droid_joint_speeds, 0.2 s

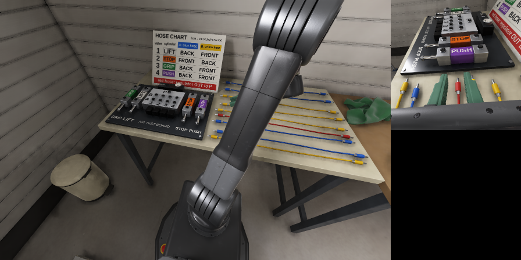R joints 24 31 83 56 99 57, 471 -27 100, 0 90 -44, 100 0 0, 26. Torso joints 287. Base. Head 13 48. Camera -92 17 506, 65 15 -74, 23 -97 0

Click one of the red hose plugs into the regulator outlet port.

[-0.07, 0.01, 0.06, -0.09, -0.16, -0.02, 0.76, 0.000, 0.000, 0.000, 0.00, 0.00, 0.00]
